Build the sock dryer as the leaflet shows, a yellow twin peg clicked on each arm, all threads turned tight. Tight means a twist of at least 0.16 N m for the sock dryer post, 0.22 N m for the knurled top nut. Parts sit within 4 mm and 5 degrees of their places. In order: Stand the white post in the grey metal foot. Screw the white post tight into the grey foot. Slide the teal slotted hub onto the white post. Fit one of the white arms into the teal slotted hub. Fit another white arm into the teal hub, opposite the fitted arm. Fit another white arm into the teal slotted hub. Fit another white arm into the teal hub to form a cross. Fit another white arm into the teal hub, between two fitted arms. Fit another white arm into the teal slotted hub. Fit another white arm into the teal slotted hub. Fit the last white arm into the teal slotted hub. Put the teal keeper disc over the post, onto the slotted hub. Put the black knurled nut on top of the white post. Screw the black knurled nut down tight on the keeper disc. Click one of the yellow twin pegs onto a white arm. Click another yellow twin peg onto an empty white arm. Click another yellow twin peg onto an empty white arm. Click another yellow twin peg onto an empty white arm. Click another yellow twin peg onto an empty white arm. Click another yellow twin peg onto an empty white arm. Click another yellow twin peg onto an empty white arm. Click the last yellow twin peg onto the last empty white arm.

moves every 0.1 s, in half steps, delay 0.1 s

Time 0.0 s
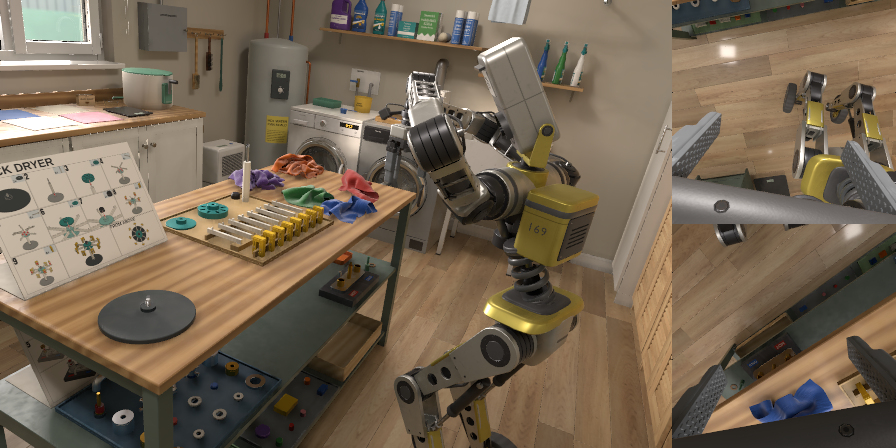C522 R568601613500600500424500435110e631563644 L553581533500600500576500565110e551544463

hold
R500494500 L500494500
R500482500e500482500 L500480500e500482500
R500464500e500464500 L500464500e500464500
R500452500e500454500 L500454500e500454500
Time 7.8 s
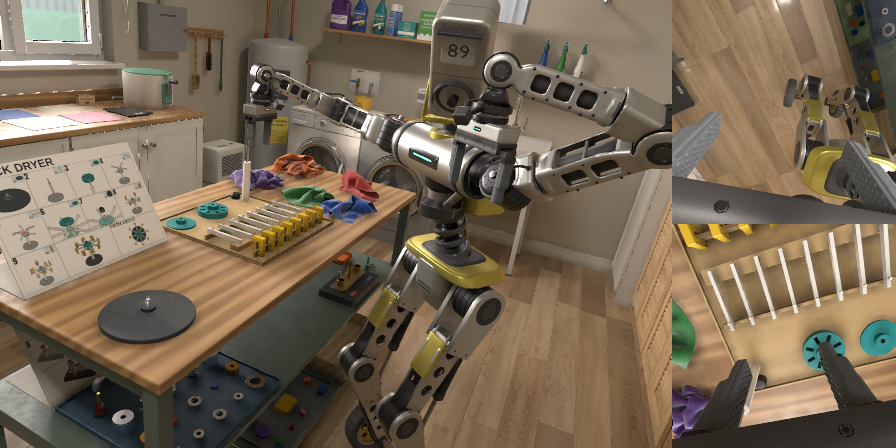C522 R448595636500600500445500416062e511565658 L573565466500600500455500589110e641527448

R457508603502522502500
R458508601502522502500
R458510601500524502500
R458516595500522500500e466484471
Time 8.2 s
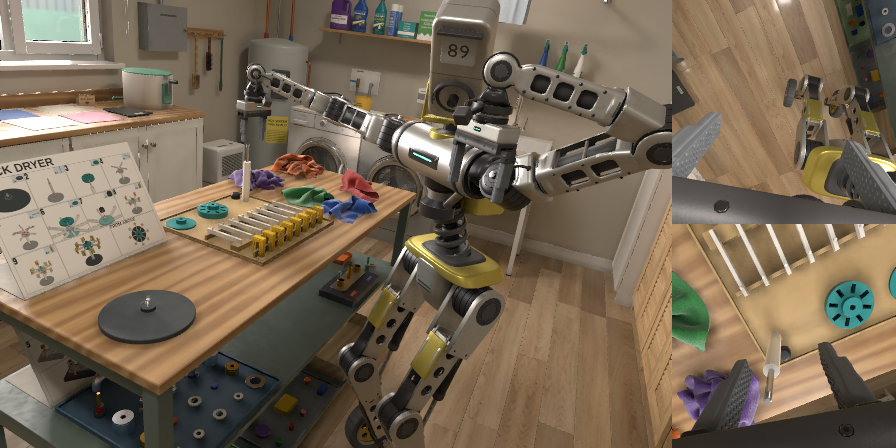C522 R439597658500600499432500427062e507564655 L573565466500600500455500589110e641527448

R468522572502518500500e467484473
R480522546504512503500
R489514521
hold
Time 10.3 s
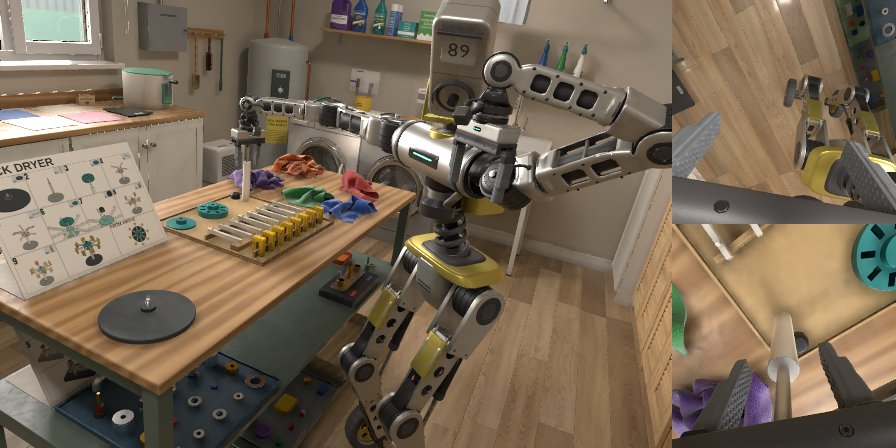C522 R435624669500600500425500433062e505567654 L573565466500600500455500589110e641527448

R500500500500500500460
R500500500500500500460
hold
hold
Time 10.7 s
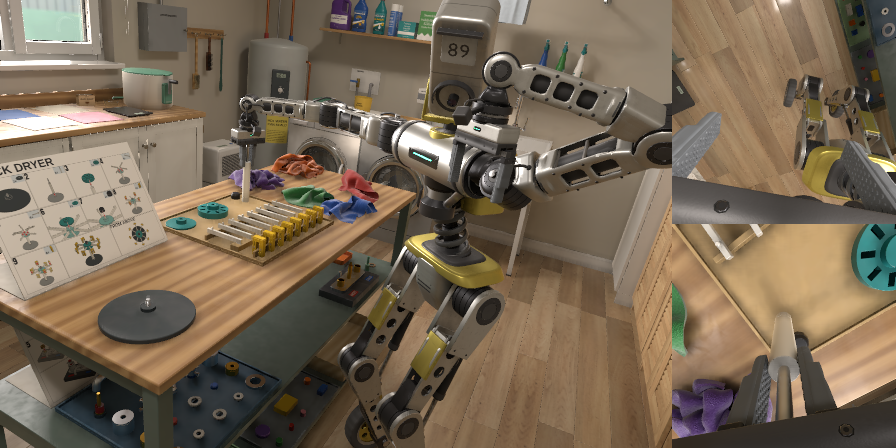C522 R435624669500600500425500433025e505567654 L573565466500600500455500589110e641527448

hold
R500476500
R501452494500498500500
R505440464500486500500
R509442433500472498500
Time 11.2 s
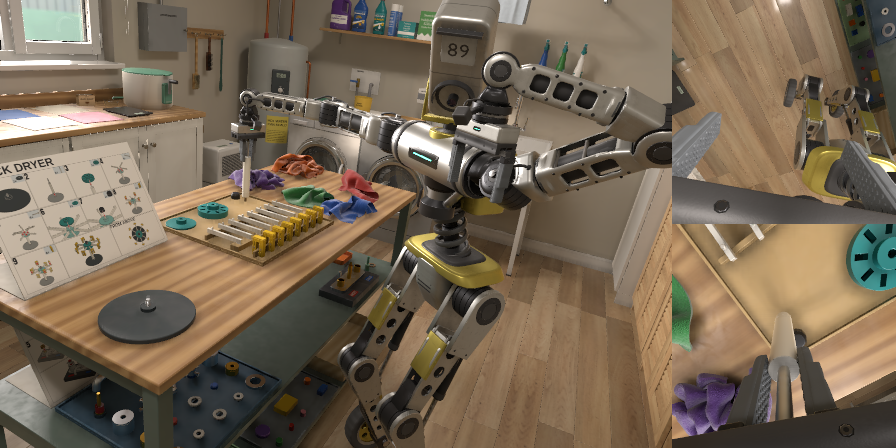C522 R435616666500600500428500430025e506566655 L573565467500600500455500589110e641527448

R511460409500464498500
R512478397498462500500
R513488391498462500500
R515492389498462500500
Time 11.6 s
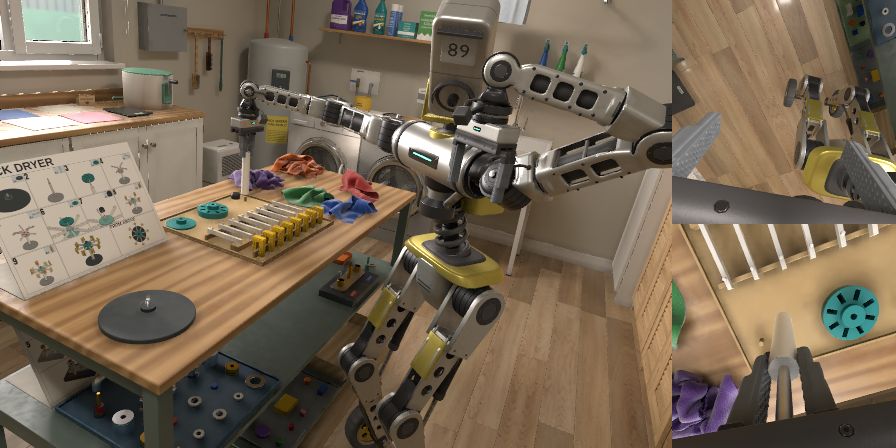C522 R437610648500600500447500415025e508566656 L573565466500600500455500589110e641527448

R513492389500462500500
R513492389500462498500
R513492389498462498500e473490478 Le500502500
R513492389498462500500
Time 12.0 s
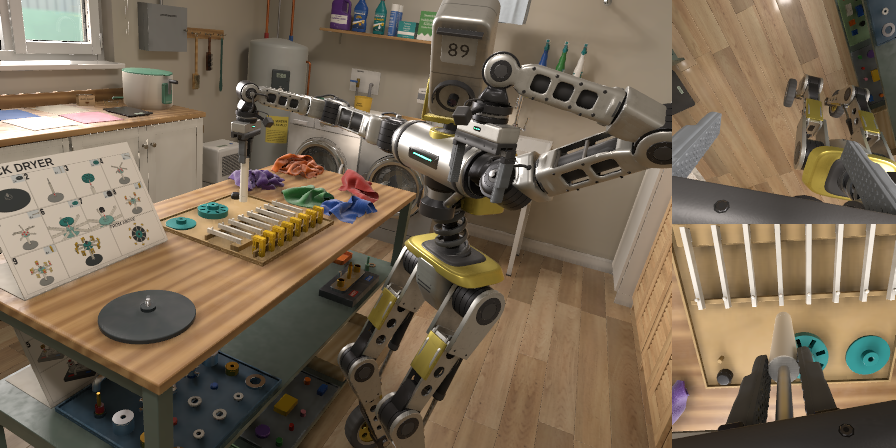C522 R440608624500600501473501404025e505566654 L573565466500600500455500589110e641527448

R513490391498464500500
R513492391500464500500
R513492391500462500500
R513492389500462500500
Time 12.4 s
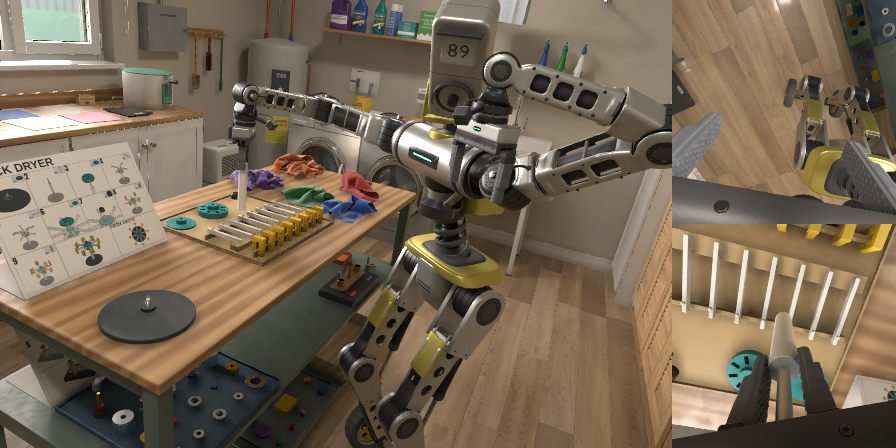C522 R443606601500600501501501400025e498564647 L573565466500600500455500589110e641527448

R513492389498462500500e457486446
R513492391498462500500e460484442
R513490391500464500500e460486436
R513490391500464500500e460486426
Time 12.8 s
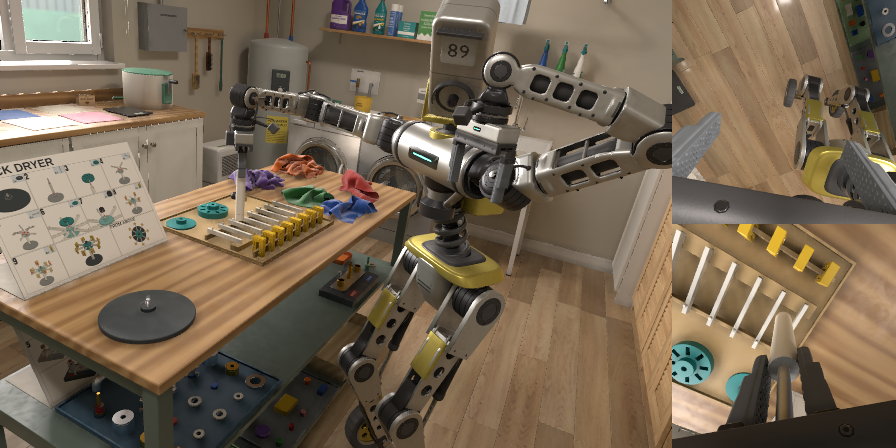C522 R445605577500600500529500404025e489561636 L573565466500600500455500589110e641527448

R513492391500462500500
R512494397500464500500
R510496417498472500500
R508498443498480500500
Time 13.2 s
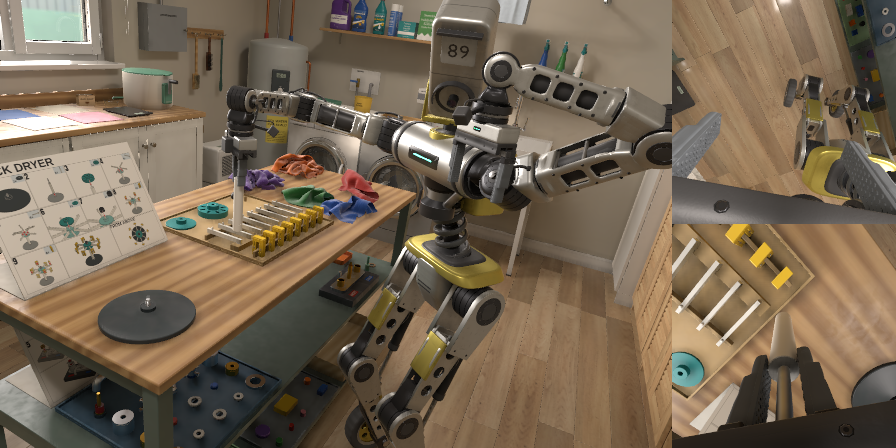C522 R448603552500600501555500417025e480558616 L573565466500600500455500589110e641527448

R504498472
hold
hold
hold
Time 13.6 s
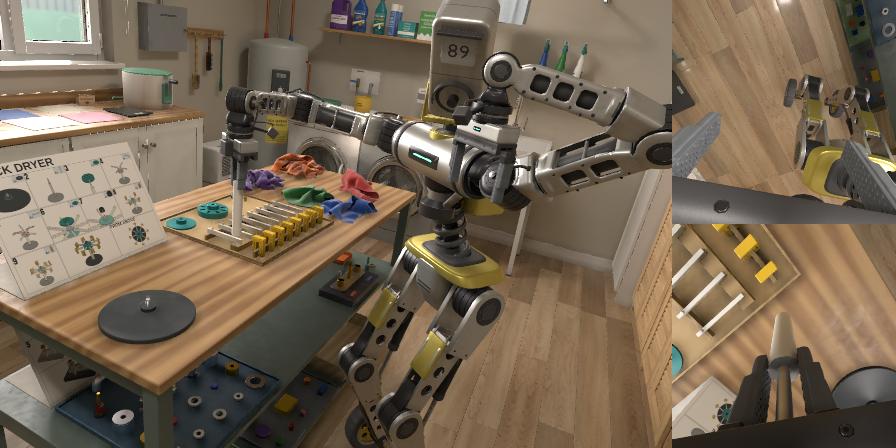C522 R449603548500600500559500419025e479558613 L573565466500600500455500589110e641527448

hold
hold
B500500507
B500500519
R501498496500498500500 B500500532
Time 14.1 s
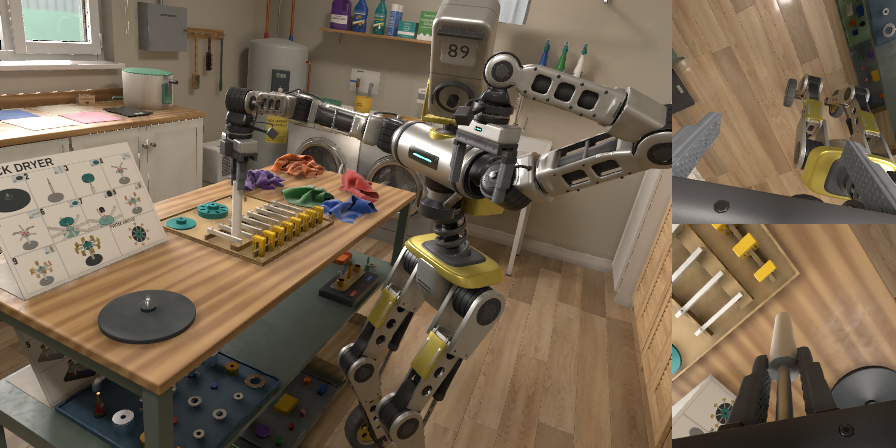C522 R449603545500600500560500420025e478558611 L575565466500600500453500588110e644527449

B500500544
L502500500 B500500555
L502500500 B500500564
R500500498 B500500570
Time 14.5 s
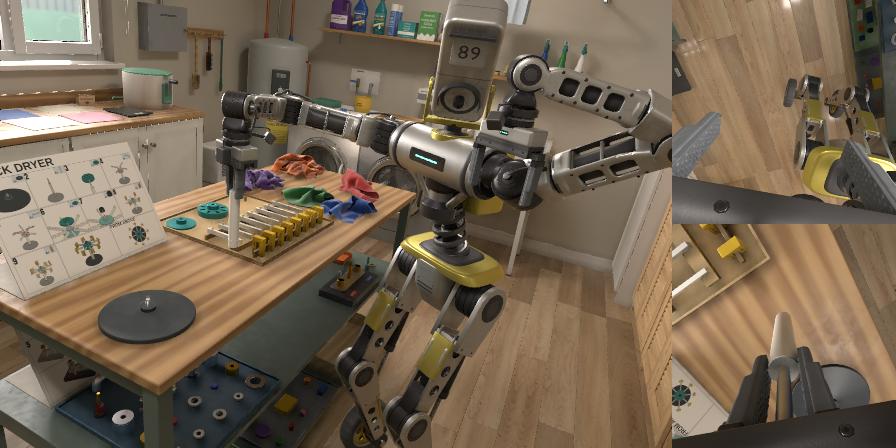C522 R451603523501600500573500431025e470558592 L589565466500600500440500580110e659527459

B500500574
B500500576
L502500500 B500500575
B500500571
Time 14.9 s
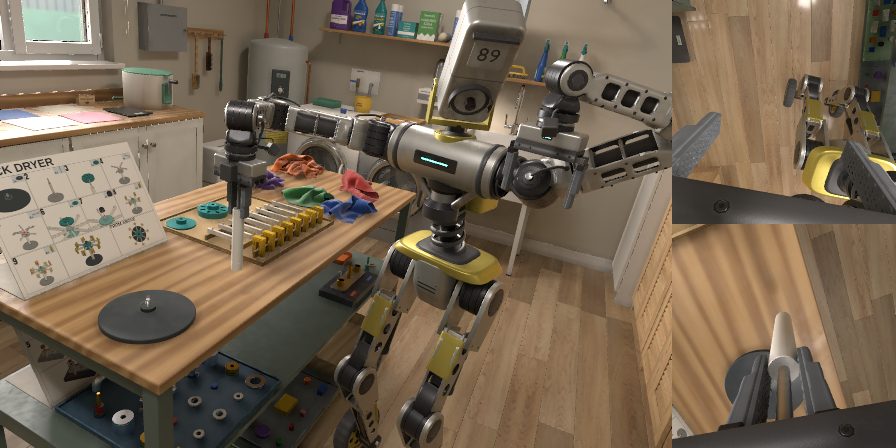C522 R461603493500600500586500450025e463558564 L608565468500600500423500564110e678528478

B500500565
B500500557
R500498502 B500500547
L498500500 B500500535
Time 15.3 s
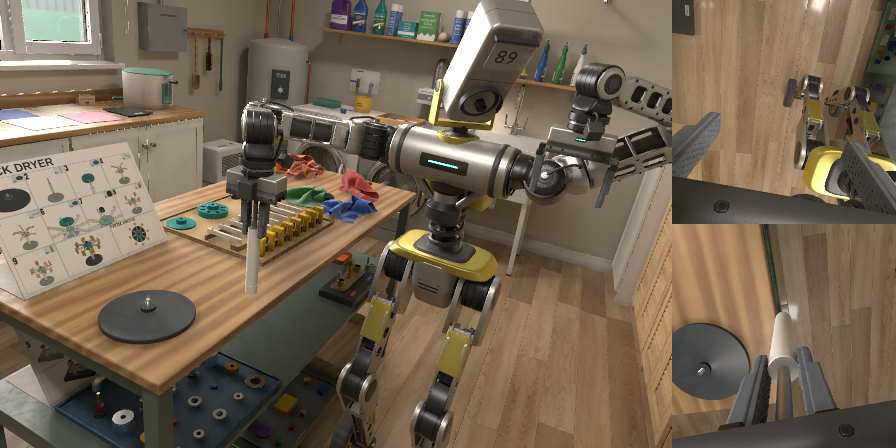C522 R473603472500600500594500465025e463558543 L623565473500600500413500550110e689528495

B500500522
R498500502 B501500509
B506500501
R498500502 B517500499
